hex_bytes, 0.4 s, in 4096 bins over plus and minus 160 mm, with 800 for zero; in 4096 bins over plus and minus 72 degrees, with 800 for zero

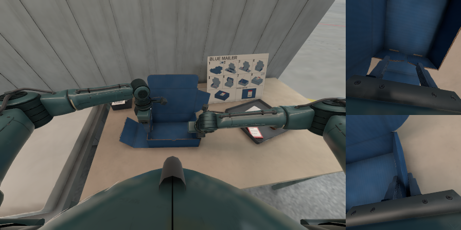R 118 495 356, -3 88 47, 100 2 2, 24. L -120 454 367, 1 100 2, 0 2 -100, 68. Base. Head 0 47. Camera 538, 0 73 68, 100 0 0

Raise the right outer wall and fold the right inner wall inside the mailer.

7FF8008087F88047F7EBD8008008008008008005DB800800800800800
